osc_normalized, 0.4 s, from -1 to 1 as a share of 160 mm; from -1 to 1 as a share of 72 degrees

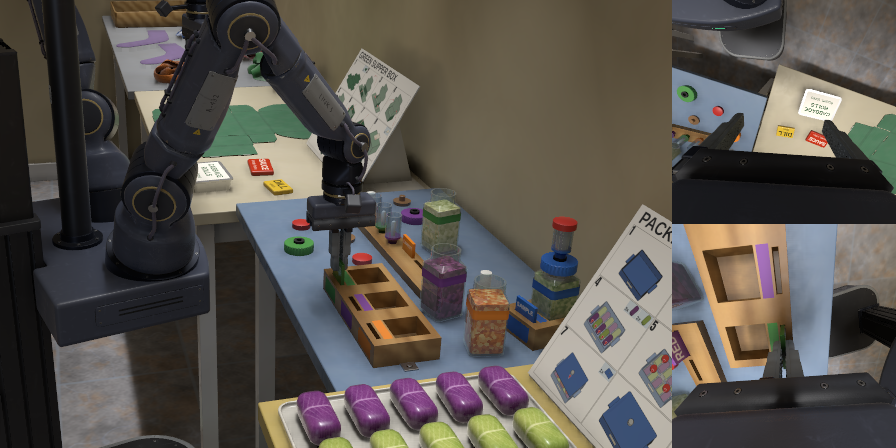R 344 -304 72, 0 0 -100, -97 24 0, 5. L 328 256 286, 0 0 -100, 0 100 0, 110. Base. Camera -404 -1517 742, 48 79 -39, 86 -51 3

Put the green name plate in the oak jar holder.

[-0.001, -0.002, -0.052, 0.000, 0.000, 0.000, 1.00, 0.000, 0.000, 0.000, 0.000, 0.000, 0.000, -1.00, 0.000, 0.000, 0.000]
